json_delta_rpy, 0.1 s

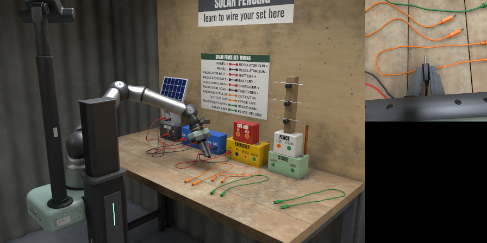R -141 -555 82, -50 -2 -87, -6 100 1, 12. Base. Camera -1193 587 630, 71 -66 -24, -68 -73 -1

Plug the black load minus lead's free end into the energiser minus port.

{"arm": {"position": {"x": -3.9, "y": -14.9, "z": -0.9}, "rotation": {"roll": 0.0, "pitch": 0.0, "yaw": 10.6}, "grip": 0.00}}
